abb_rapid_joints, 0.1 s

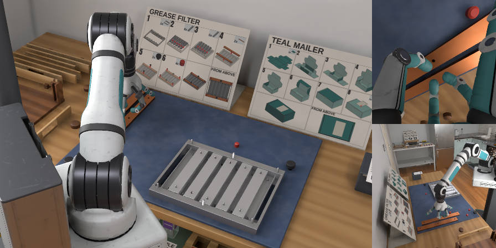R joints -61 53 73 0 54 -64, 376 579 852, 0 0 -100, -58 82 0, 28, tips 0 -19 135, 112 -36 130, 14 19 136, -14 19 136, -112 -36 130. Torso joints 663. Base. Camera -183 -720 1833, 42 69 -59, 87 -50 4
MoveAbsJ [-61.3,53.0,72.8,-0.2,53.8,-63.9], vmax, fine, tool0;
g_MoveTo 27.5;
Set_thumb [0.0,-18.8,135.3];
Set_index [111.7,-36.1,130.3];
Set_middle [13.7,18.7,135.6];
Set_ring [-13.9,18.8,135.5];
Set_little [-111.6,-36.3,130.3];
Set_torso [663.1];
Set_base [0.0,0.0,0.0];

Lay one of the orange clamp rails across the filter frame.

g_MoveTo 23.5;
Set_thumb [0.0,-18.9,136.3];
Set_index [113.6,-36.8,128.3];
Set_middle [11.9,15.8,136.8];
Set_ring [-12.8,17.1,136.0];
Set_little [-113.6,-36.8,128.1];
Set_base [0.0,-0.1,0.0];
